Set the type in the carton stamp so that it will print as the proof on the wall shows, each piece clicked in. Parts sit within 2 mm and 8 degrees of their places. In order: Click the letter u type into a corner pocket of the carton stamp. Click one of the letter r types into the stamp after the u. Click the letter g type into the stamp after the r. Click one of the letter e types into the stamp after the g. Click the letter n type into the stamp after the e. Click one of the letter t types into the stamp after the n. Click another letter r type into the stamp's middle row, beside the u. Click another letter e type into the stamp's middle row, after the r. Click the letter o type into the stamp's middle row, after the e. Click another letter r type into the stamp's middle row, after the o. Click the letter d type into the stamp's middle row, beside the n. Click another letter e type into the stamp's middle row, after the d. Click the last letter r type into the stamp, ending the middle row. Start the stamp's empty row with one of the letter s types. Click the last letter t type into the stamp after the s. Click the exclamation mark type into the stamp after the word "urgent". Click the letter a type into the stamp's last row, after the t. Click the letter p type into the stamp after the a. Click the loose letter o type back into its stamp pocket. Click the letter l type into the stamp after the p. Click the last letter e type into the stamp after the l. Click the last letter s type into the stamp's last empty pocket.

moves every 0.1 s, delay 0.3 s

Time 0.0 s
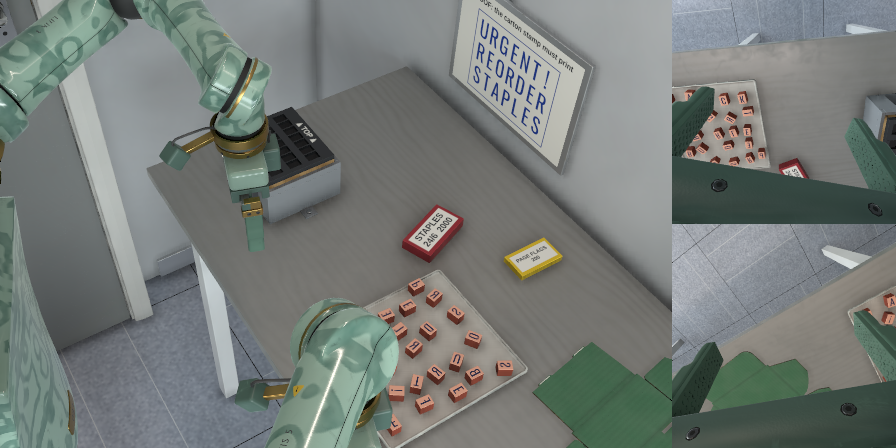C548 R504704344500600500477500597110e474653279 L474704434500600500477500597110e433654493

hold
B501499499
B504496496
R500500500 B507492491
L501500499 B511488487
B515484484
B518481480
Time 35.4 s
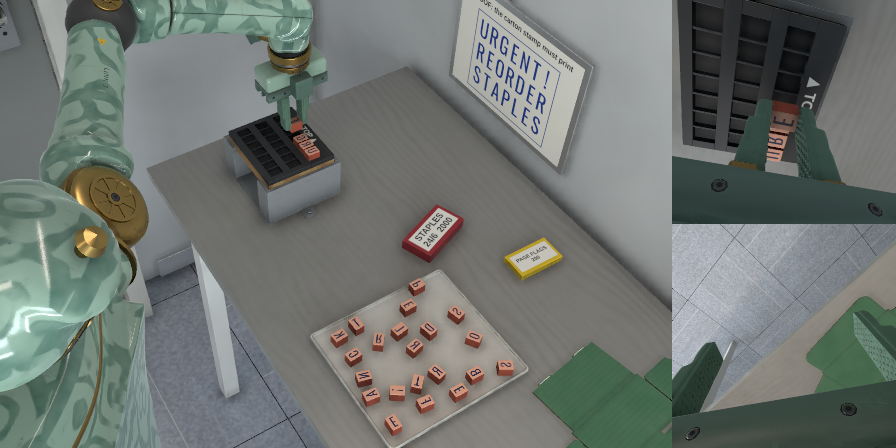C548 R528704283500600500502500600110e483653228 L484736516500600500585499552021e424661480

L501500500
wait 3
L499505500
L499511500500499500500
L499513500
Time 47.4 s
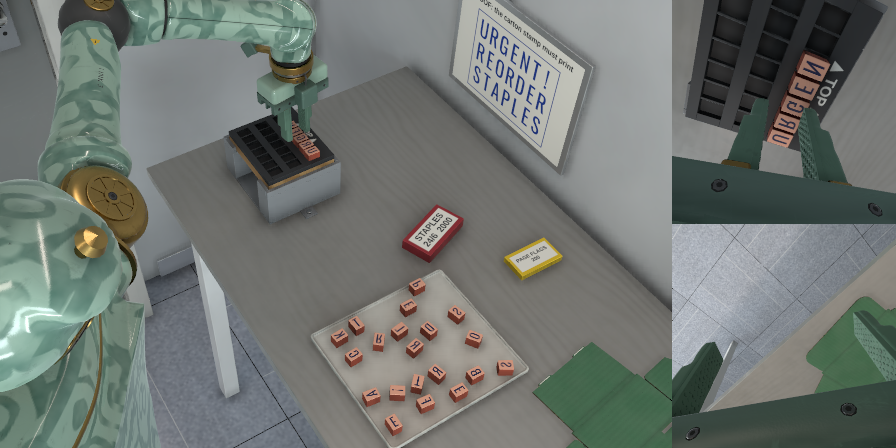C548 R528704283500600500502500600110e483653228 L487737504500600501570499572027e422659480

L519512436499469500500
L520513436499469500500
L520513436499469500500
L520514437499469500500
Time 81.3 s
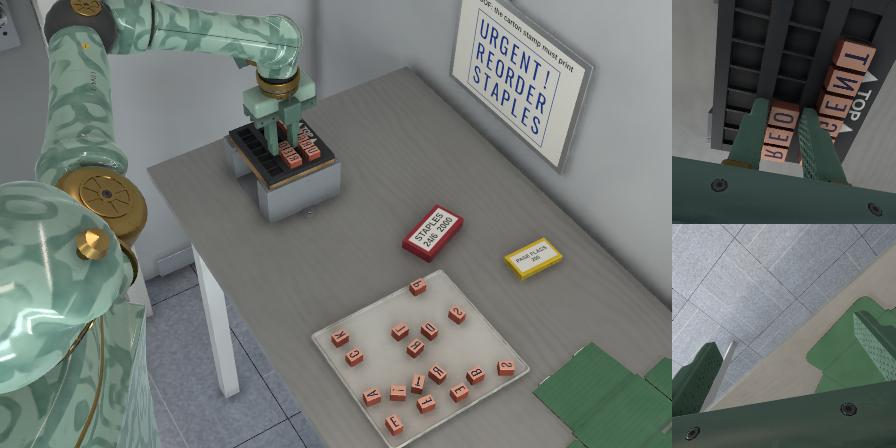C548 R528704283500600500502500600110e483653228 L479741507500600500585500552027e417662479

L531503449499496501500
L532506446499496500500
L532507446499496500500
L532508446500496500500
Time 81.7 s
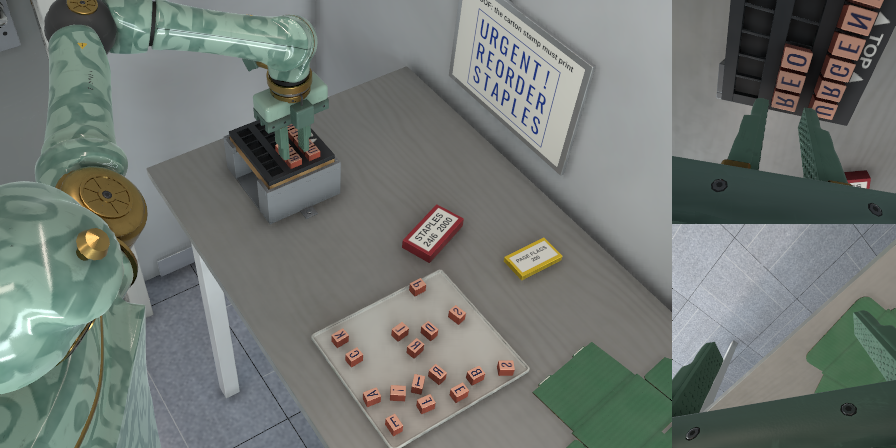C548 R528704283500600500502500600110e483653228 L488736493500600501583500555027e421663480

L532509446500496500500
L532510446499496500500
L532511447499496500500
L532511447500496500500
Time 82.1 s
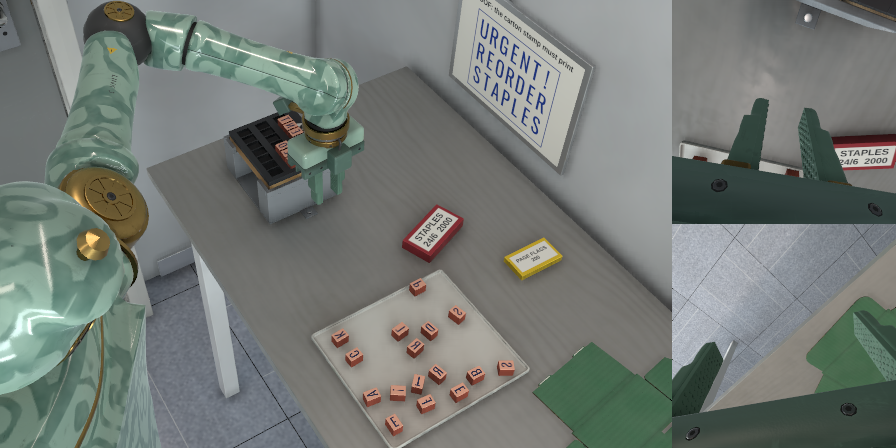C548 R528704283500600500502500600110e483653228 L500739473500600501581500559027e430668482

L532511447500496499500e548527487
L532512447499496499500
L532512449500496500500
L528514453500496500500
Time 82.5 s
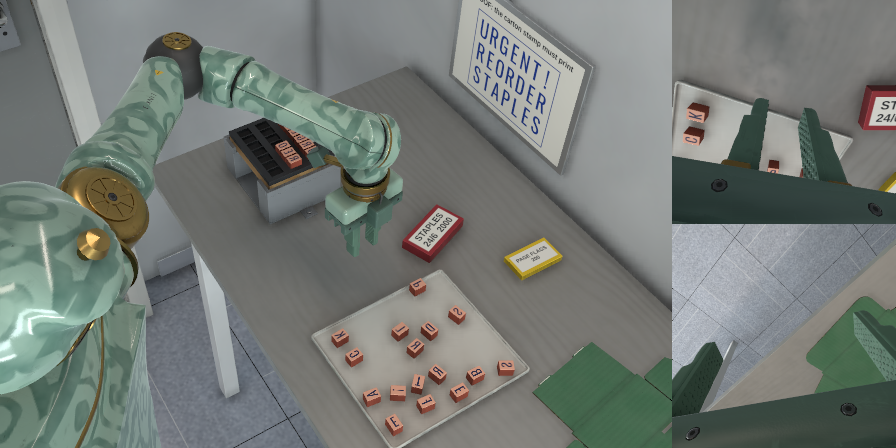C548 R528704283500600500502500600110e483653228 L516745448499600500576500564027e454683478

L524513459500497499500
L516513471499497499500
L510511483
L504507493500499500500
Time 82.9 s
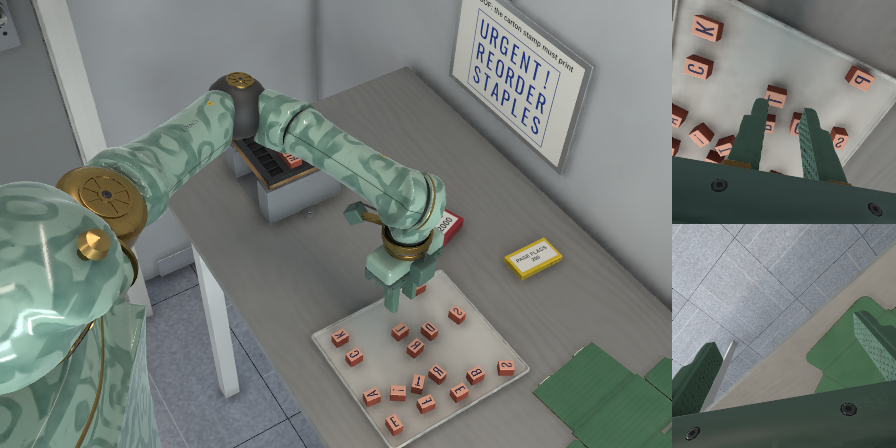C548 R528704283500600500502500600110e483653228 L529750427500600501573500569027e473692468

hold
L500500500
hold
L499501500
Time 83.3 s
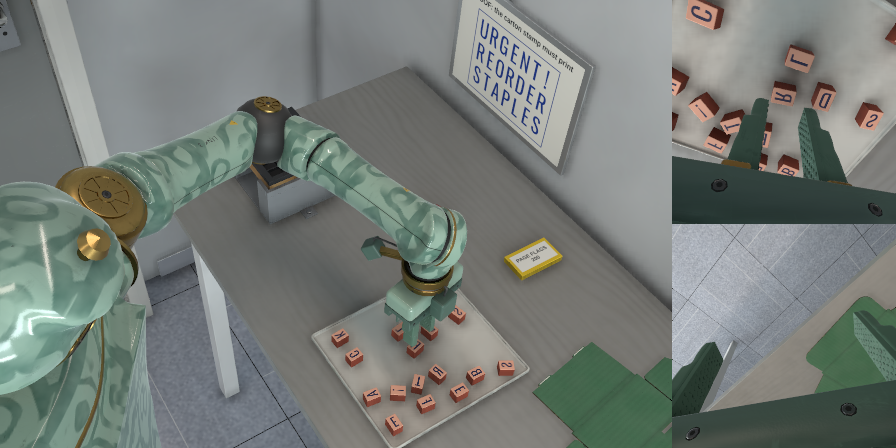C548 R528704283500600500502500600110e483653228 L533754420500600500571500570027e477695465

L498510501
L497519502500499500500
L497519502
L498514501
L499509500
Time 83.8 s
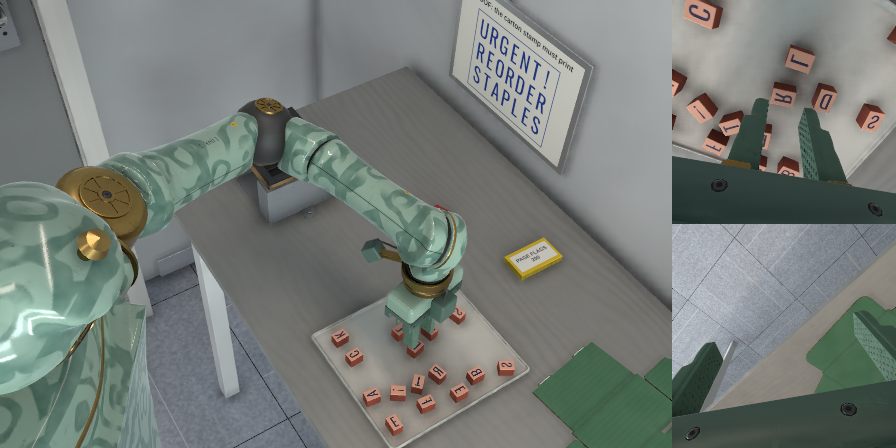C548 R528704283500600500502500600110e483653228 L533757420500600500571500571027e476697465

L500506500
hold
hold
L499499500500500500473
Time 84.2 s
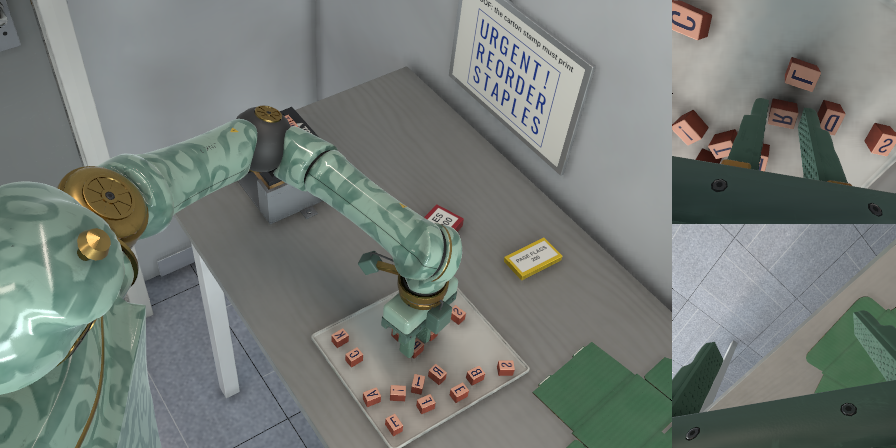C548 R528704283500600500502500600110e483653228 L532763421500600500570500571027e476698465

hold
L500500500
hold
hold
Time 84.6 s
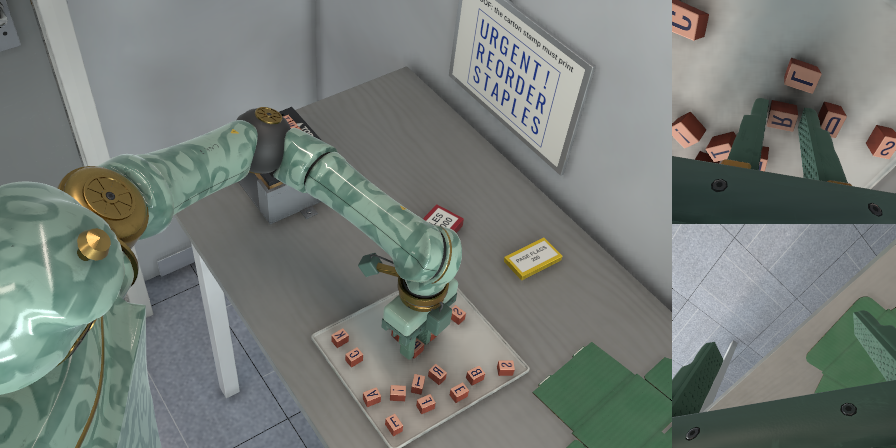C548 R528704283500600500502500600110e483653228 L532763421500600500570500571021e476699465

hold
L499486500
L498472501
L494463508500501500500
L488461518500502500500
